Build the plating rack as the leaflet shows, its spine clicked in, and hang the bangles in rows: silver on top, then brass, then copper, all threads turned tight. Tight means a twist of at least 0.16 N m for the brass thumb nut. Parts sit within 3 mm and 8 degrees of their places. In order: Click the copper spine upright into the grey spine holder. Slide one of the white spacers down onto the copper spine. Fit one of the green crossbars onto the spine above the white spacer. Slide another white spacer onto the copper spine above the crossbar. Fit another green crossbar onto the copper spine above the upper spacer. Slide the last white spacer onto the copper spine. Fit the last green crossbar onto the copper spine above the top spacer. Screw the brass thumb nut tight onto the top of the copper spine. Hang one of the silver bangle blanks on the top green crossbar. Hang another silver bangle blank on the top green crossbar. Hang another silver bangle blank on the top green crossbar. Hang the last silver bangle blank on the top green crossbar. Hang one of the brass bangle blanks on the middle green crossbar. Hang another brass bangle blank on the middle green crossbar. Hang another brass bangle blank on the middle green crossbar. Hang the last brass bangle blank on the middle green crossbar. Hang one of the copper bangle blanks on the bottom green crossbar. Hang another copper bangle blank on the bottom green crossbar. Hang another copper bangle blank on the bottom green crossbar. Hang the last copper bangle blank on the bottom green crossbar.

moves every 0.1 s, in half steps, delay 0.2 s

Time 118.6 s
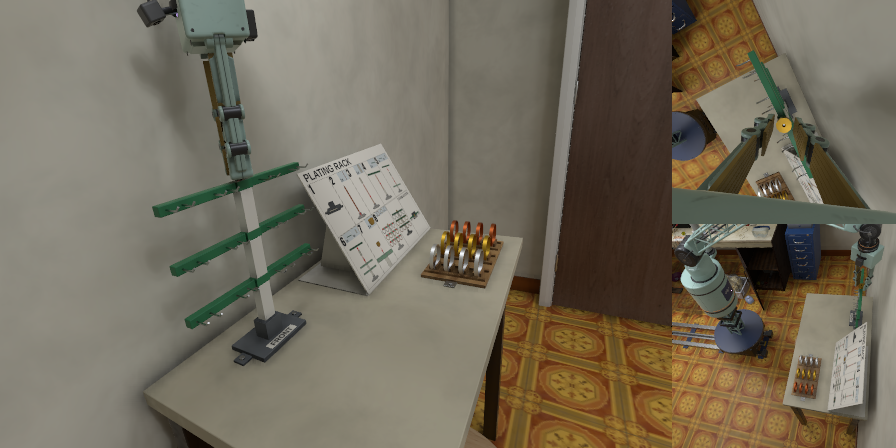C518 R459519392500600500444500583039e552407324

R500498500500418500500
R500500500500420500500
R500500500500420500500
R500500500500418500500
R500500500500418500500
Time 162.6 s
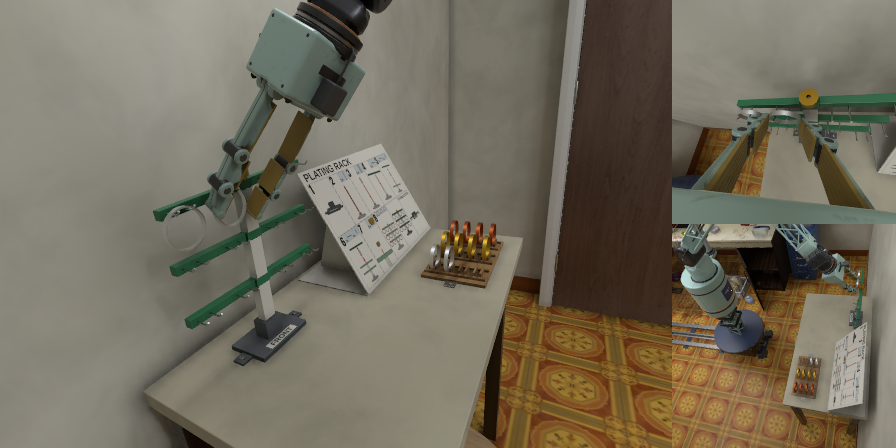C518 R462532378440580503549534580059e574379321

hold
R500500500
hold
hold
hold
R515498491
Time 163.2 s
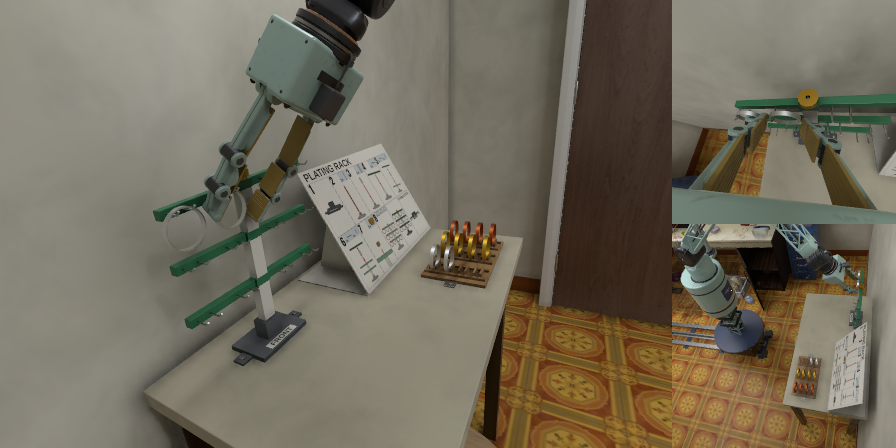C518 R462532378440580503549534580067e574379321

R532494481
R552490474
R565494476
R580512497503500497500
R589528527506500496500
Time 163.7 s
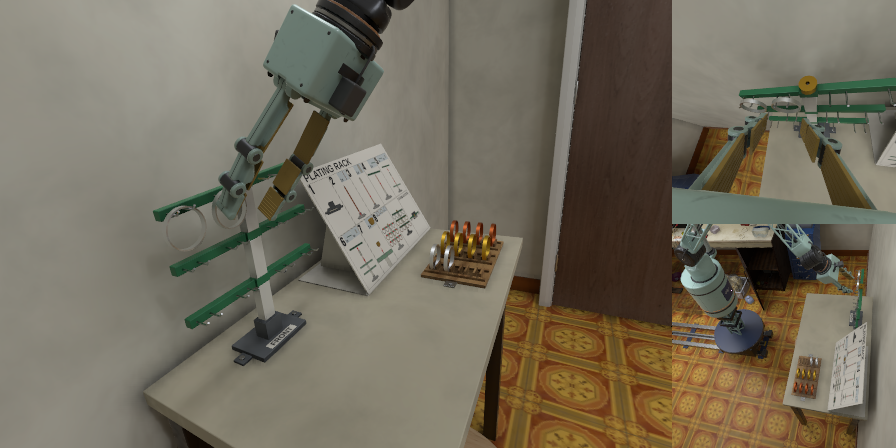C518 R474531373439579504550534580067e579373319

R594544551505498493500
R598552566506498492500
R600556571508500491500
R600556571510500491500
R600554571510500491500
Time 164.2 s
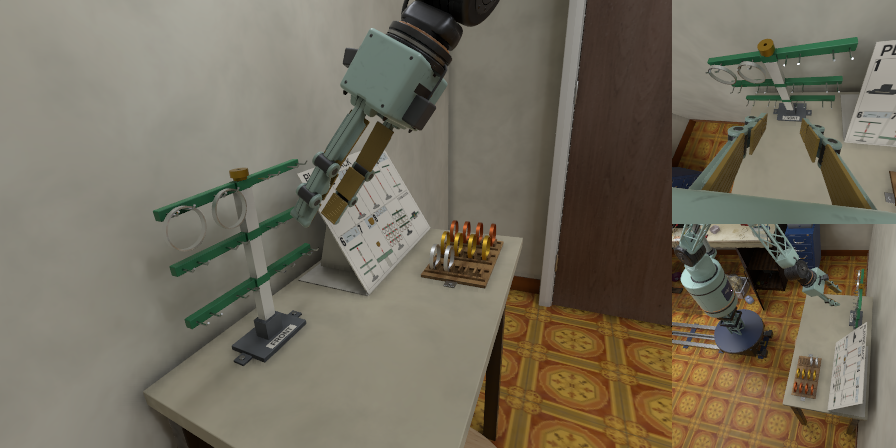C518 R497542387443581509550526582067e588374330

R602554572510502491500
R600554571510502491500
R600552571510502491503
R600552571510502491503
R599554573512502492503
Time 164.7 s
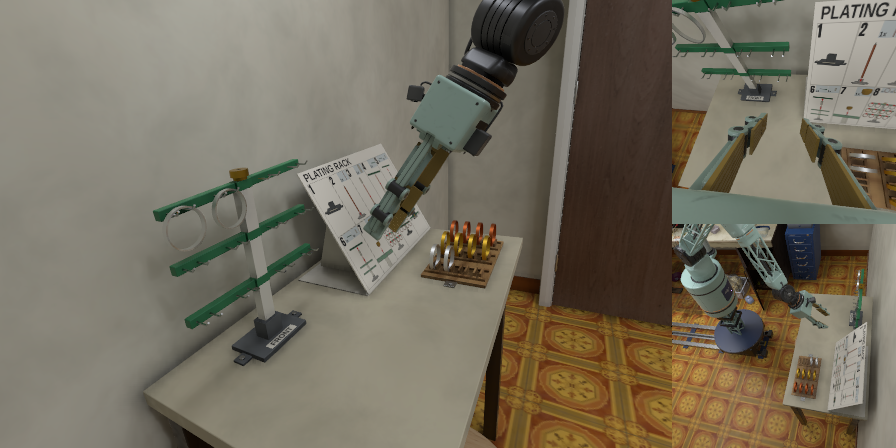C518 R523556406447583516551517584067e599381345

R599552573512502492500
R598552570510502491500
R589546566510502491500
R579542560509502493500
R564534549509502493500
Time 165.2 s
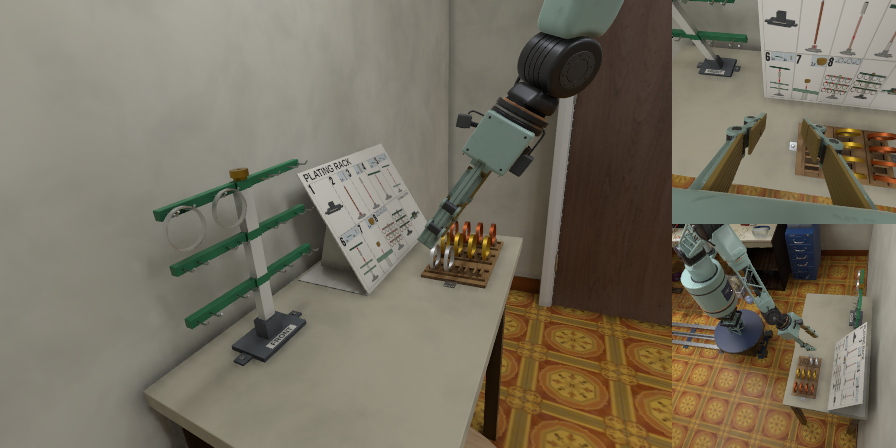C518 R549570424452584523552507585070e611391360

R551526537507502494500
R533516525506502496500
R519508517
R508504508
hold
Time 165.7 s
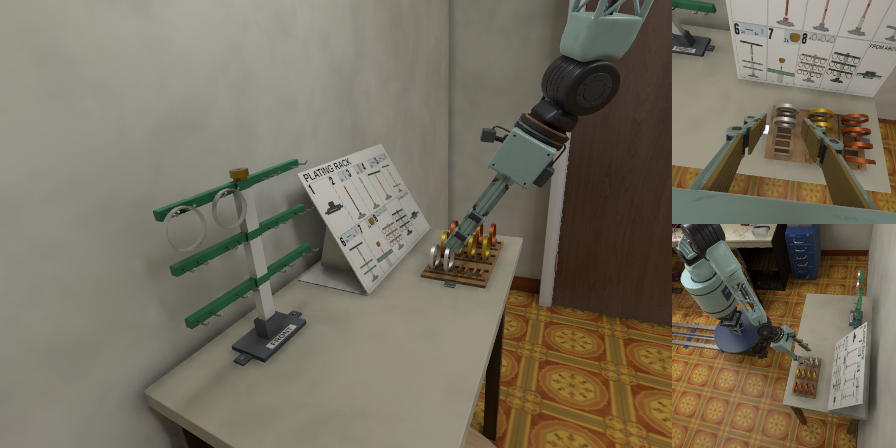C518 R562576433454584527552501585070e617396367

hold
hold
R497518503
R494536504
R493552506
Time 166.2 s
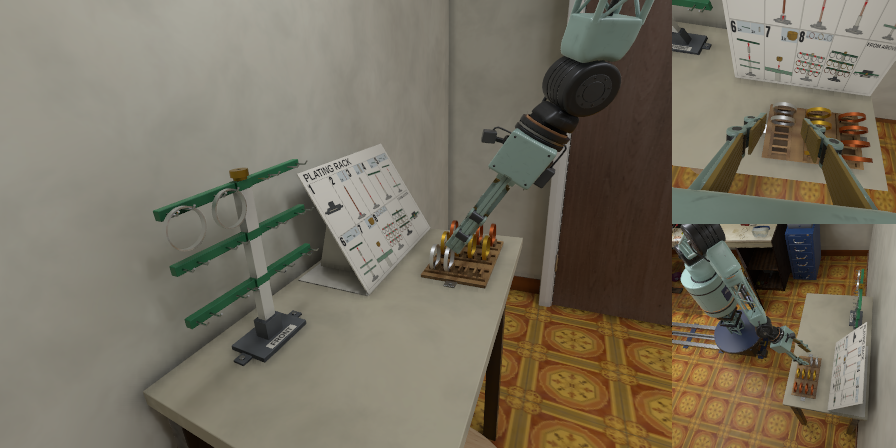C518 R562578434455585528553501585070e617397367

R494550504
R495542502
R497526503
R500510500
R500504500
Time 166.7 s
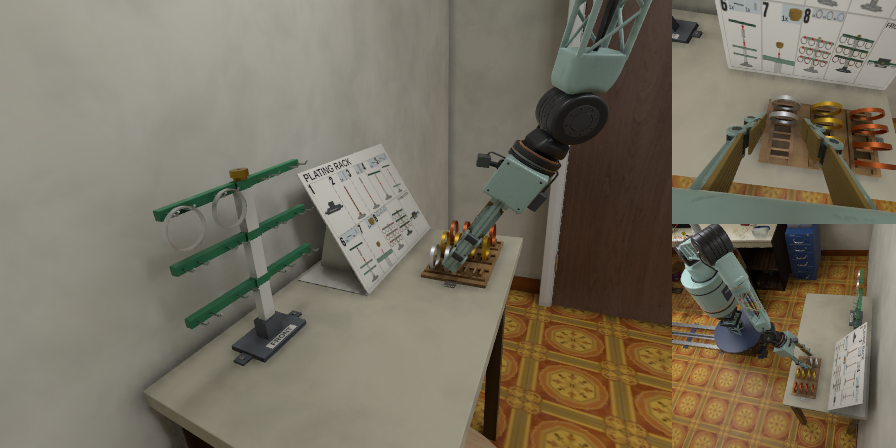C518 R560589435454585527552501585070e614407372

R500500500
R500500500501500498460
R500500500501500498460
R500500500500500500460
R499500502500500500460
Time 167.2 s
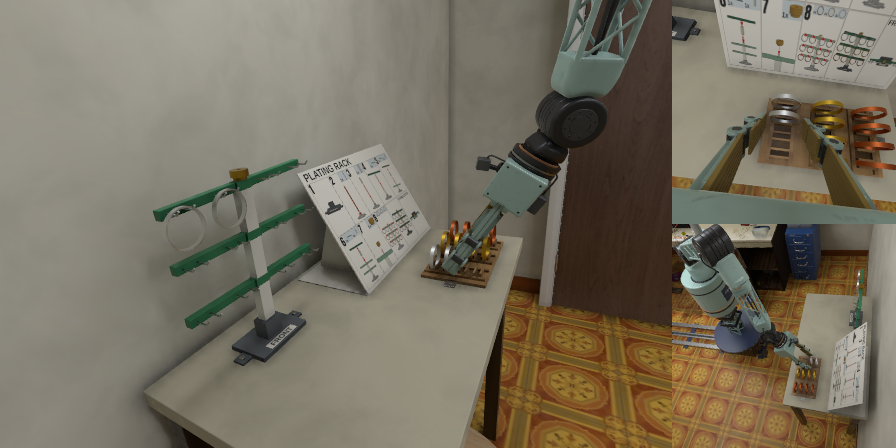C518 R560589434455585528553500585060e614407372

R500500500500500500490
R500500500500500500490
R500500500500500500490
hold
R500500500
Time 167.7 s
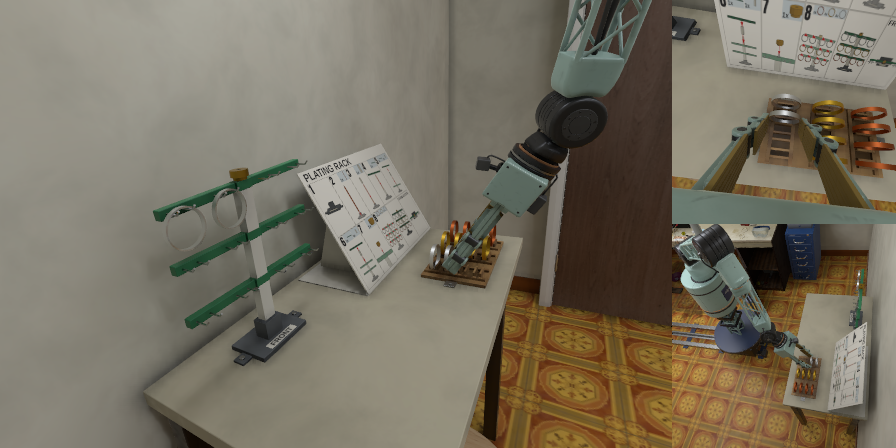C518 R560589435455585528552500585059e614407372

hold
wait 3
R500482500
R500460500
R499432497
R492416494497500501500
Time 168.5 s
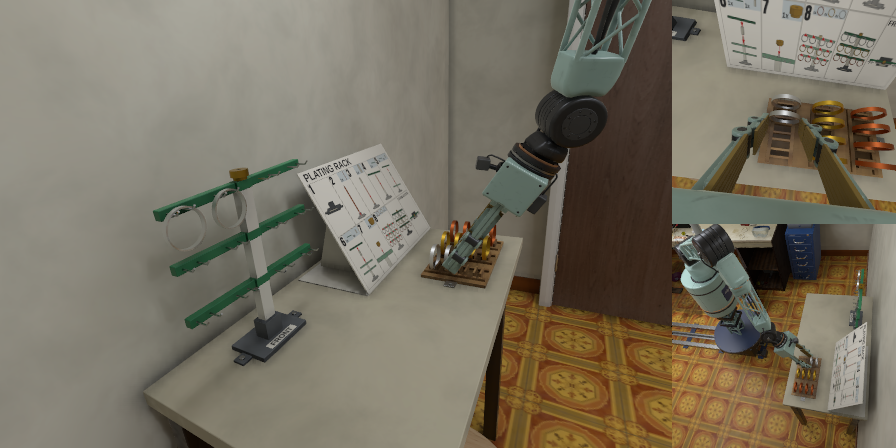C518 R560587435455585528553500585059e614404370

R472410484495500502500
R448418474492500503500
R421434460491500505500
R404442450489498506500
R393444445488498508500
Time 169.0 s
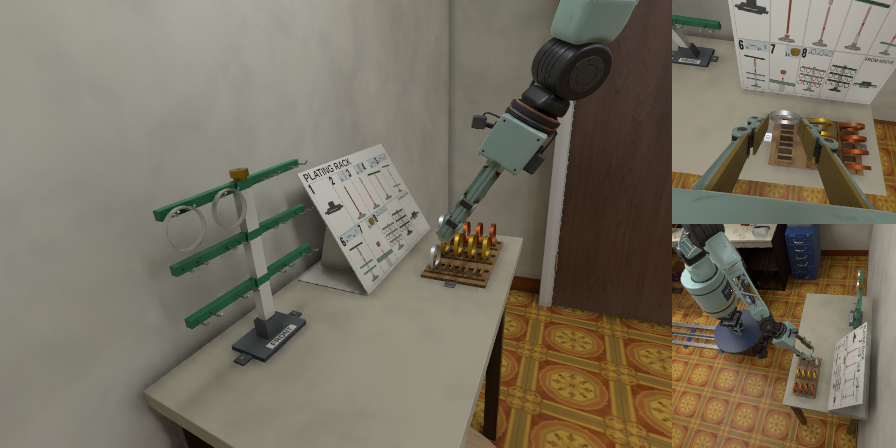C518 R550564429453585525553504584059e612387358

R394444444488498508500
R394444444487498510500
R393444445487498510500
R395444446487498510500
R395444446487498510500
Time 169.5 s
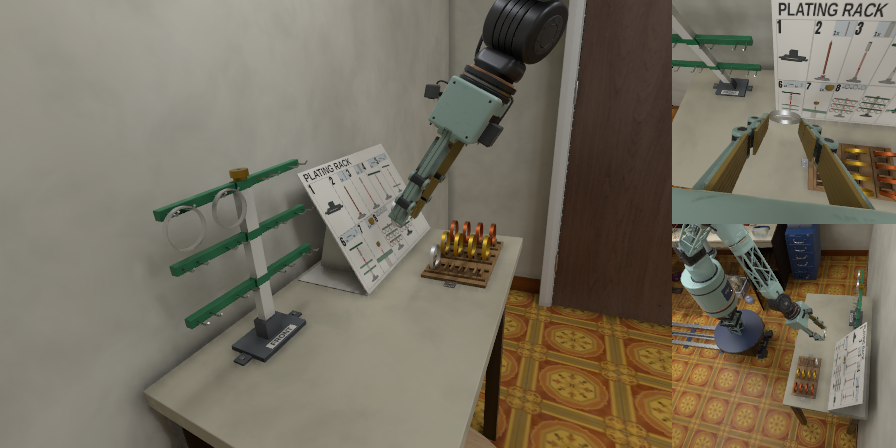C518 R525550416449584518553515584059e601380345

R395444446487498510500
R397444445489498511500
R404450450489500511500
R414456457489500511500
R430464466492498509500
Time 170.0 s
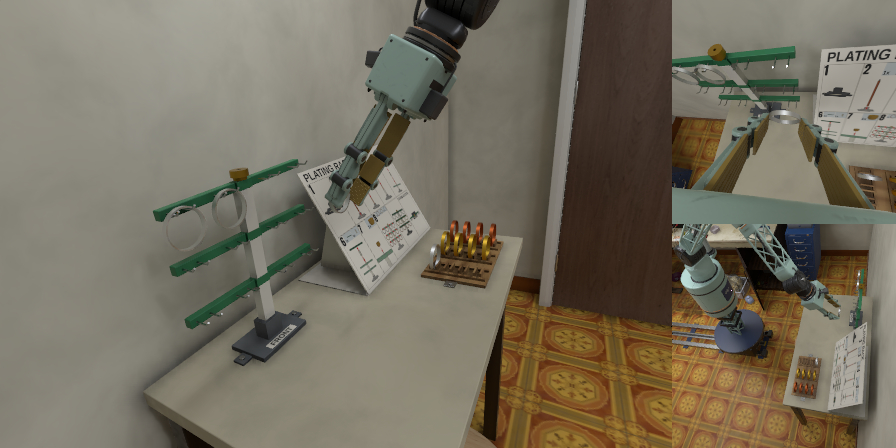C518 R497536401444582509551526582059e591376333

R446470473494498508500
R464480482
R478488491497500503500
R491494496
hold
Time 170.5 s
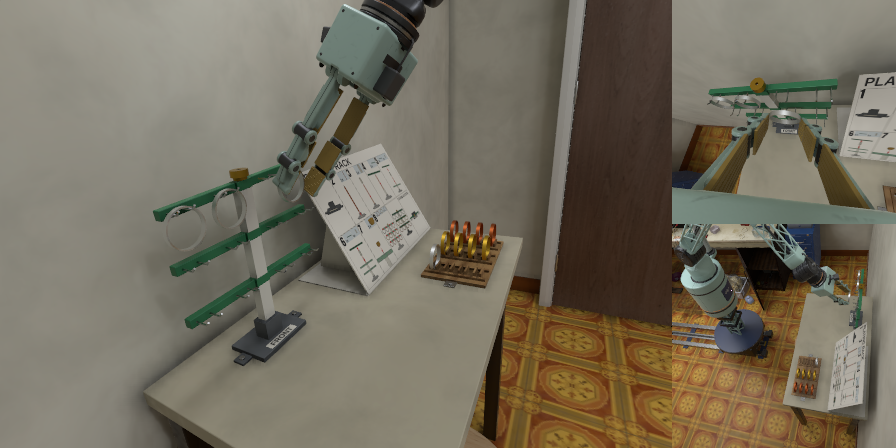C518 R482528394440580504550533580059e587375329

hold
R489502506499500502500
R477502512
R472506519
R472508519502500501500
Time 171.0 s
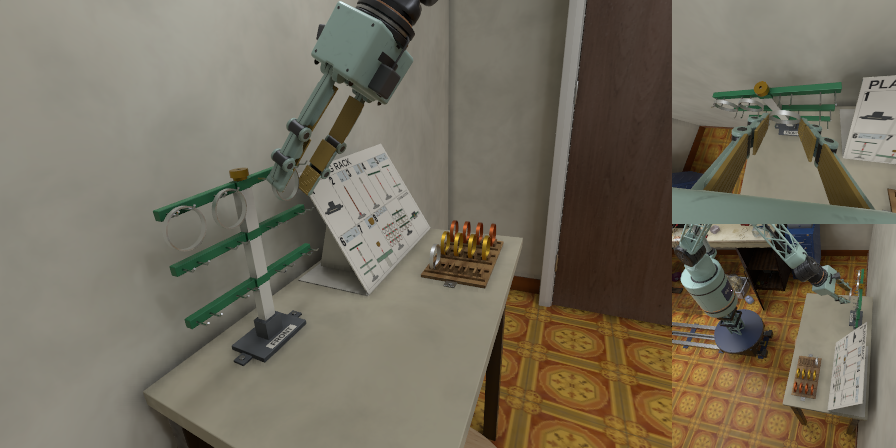C518 R480527394440580503550535580059e586376330

R477512514
R483514508
R491514505
R497512503500500500510
R499506502500500500508
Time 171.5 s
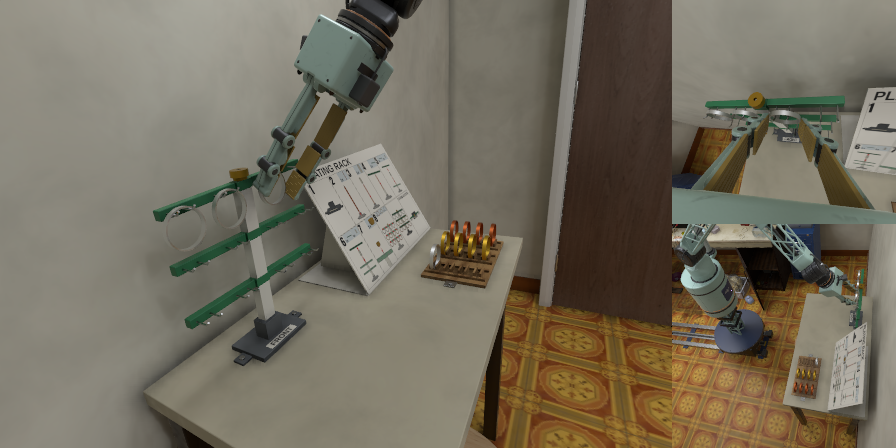C518 R474531398440580503550534580059e582381332

hold
hold
hold
hold
hold
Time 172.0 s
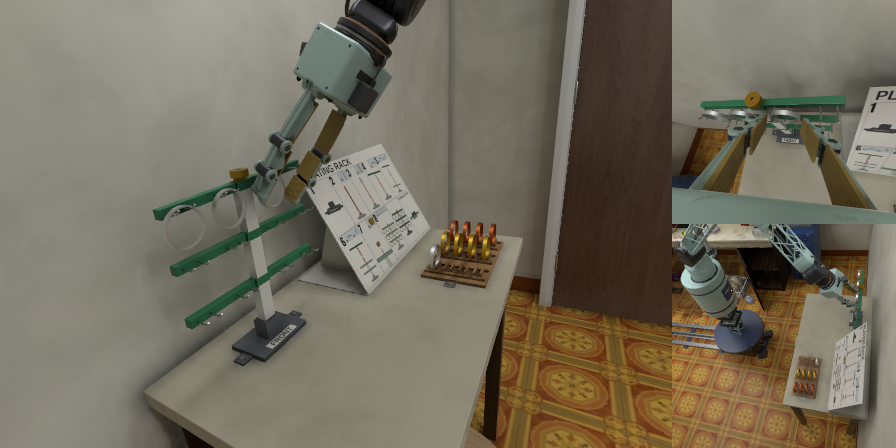C518 R474532398440580503550534580067e582382333

hold
R515496489
R535494480
R556492472
R569500477501500498500
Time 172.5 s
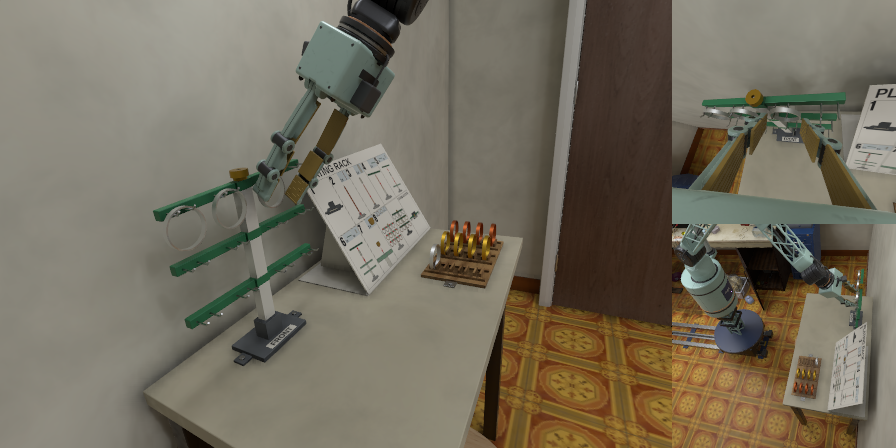C518 R479531395440580504550534580067e584379332

R582520502504500495500
R591542530507498494500
R596562554508498492500
R601568565510500491500
R601570569513500490500
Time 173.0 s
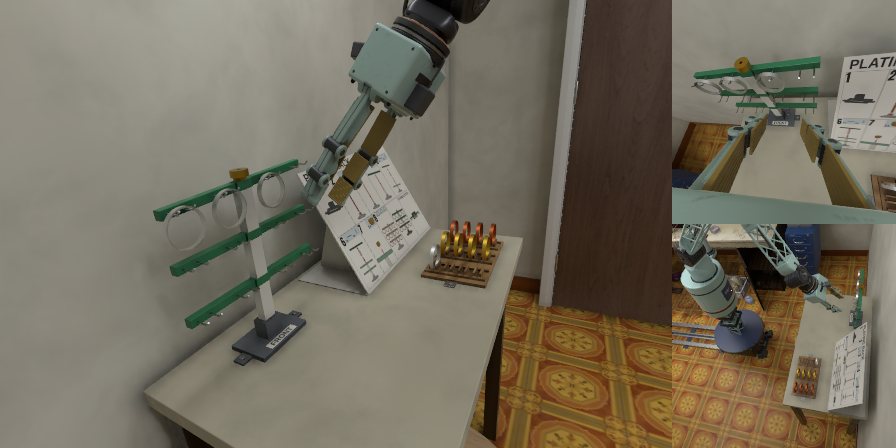C518 R499538400442581508550528582067e593376335

R601570569513500490500
R601568569514502488500
R601570569514502488500
R599568568514502488500
R601570569513502490503
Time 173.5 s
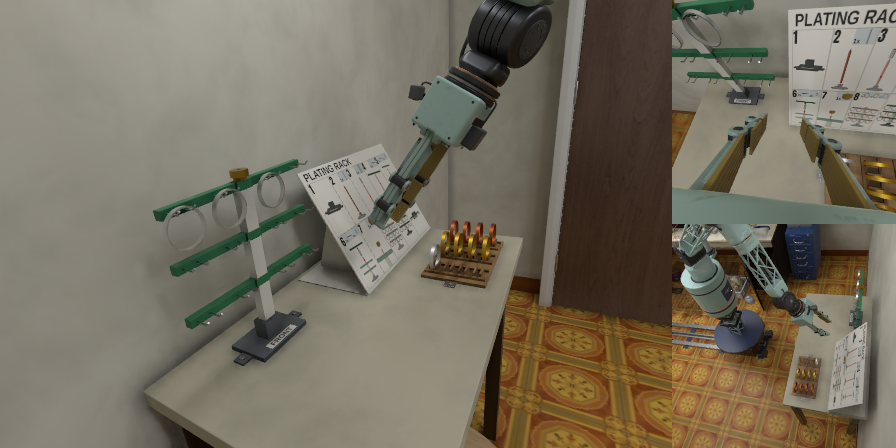C518 R526556418447583517551516584067e602385350

R592564564513502490500
R584558558513502490500
R568546549510502491500
R554536541509502493500
R537522527
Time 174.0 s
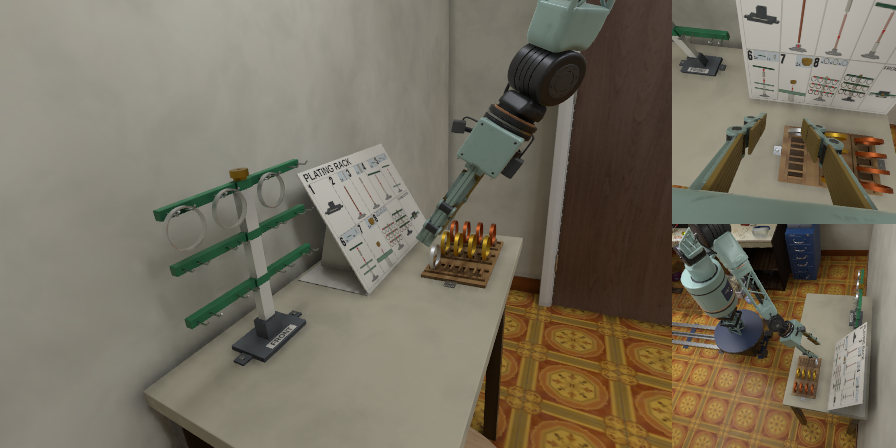C518 R550573434453585524552504585070e611396364

R520514515504502495500
R509506508
hold
hold
hold
